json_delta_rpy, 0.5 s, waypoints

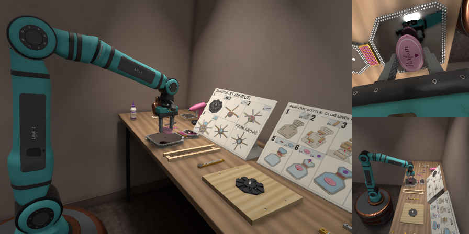R 635 10 68, 0 0 -100, -100 3 0, 53. Base. Camera 68 -783 408, 60 76 -27, 79 -61 6

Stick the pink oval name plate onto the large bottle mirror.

{"arm": {"position": {"x": 0.2, "y": -0.6, "z": -16.5}, "rotation": {"roll": -0.1, "pitch": 0.1, "yaw": -0.2}, "grip": 0.39}}
